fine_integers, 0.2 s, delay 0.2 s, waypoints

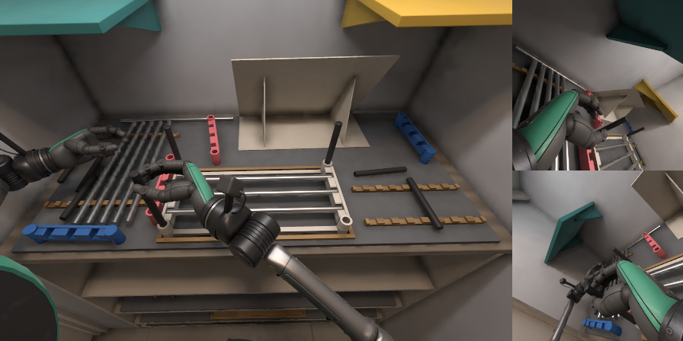R 311 283 199, -27 96 -1, 96 27 0, 11, tips 15 34 124, 23 59 125, 6 59 125, -10 43 56, -22 42 51. L 437 453 155, 18 -98 0, -98 -18 8, 27, tips 15 -26 125, 24 -68 125, 6 -68 126, -10 -40 66, -21 -39 59. Base. Head 14 43. Camera 108 22 502, 66 18 -73, 25 -97 -2
31054,28277,19912,-10133,-13364,-10077,1075,1503,3360,12389,2304,5940,12489,555,5929,12509,-1002,4329,5584,-2173,4187,5066,43730,45295,15487,13707,-10533,12856,2683,1481,-2599,12463,2372,-6773,12513,639,-6791,12557,-964,-4033,6625,-2114,-3906,5937,0,0,0,2502,7507

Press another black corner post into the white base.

31069,28213,19738,-10134,-13314,-10129,0,1620,4858,11889,2190,5157,12208,582,5285,12197,-1032,4269,5610,-2133,4188,5063,43792,45202,15448,13674,-10567,12895,2792,1471,-2611,12463,2362,-6805,12509,629,-6849,12570,-970,-4003,6581,-2092,-3900,5941,48,-30,9,2506,7500
